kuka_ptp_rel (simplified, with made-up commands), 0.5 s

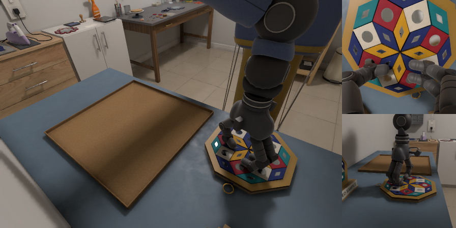R joints 101 21 -113 103 -70 5 115, 729 -20 25, 1 0 -100, 55 84 0, 39, tips 0 -32 159, 15 29 160, -15 30 160. Torso joints 639. Camera 1103 -26 461, -67 -38 -64, -46 89 -5

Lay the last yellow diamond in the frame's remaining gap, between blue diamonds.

PTP_REL {A1 0.36, A2 0.10, A3 0.28, A4 0.12, A5 -0.33, A6 0.36, A7 0.03}
GRIP(42.8)
SET_thumb({thumb_x 0.0, thumb_y -0.2, thumb_z 0.0})
